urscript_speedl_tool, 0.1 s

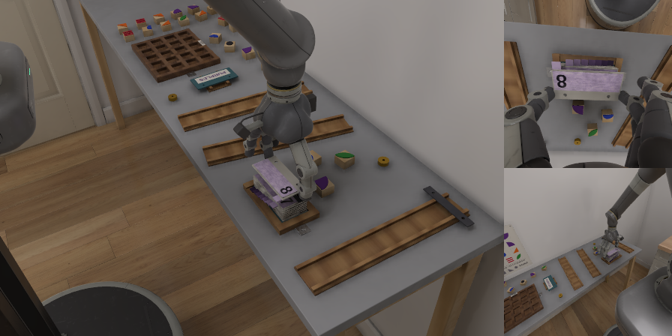R 23 640 725, -1 100 1, -48 -2 87, 114, tips 0 -71 176, 30 94 176, 0 66 178, -30 95 176. Camera 723, -4 66 75, 100 7 0

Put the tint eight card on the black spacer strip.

speedl(in_tool([0.000, -0.003, 0.010, -0.01, 0.00, 0.08]), a=5)
rq_move(89)
set_thumb([0.000, 0.000, 0.000])
set_index([0.000, 0.000, 0.000])
set_middle([0.000, 0.000, 0.000])
set_ring([0.000, 0.000, 0.000])
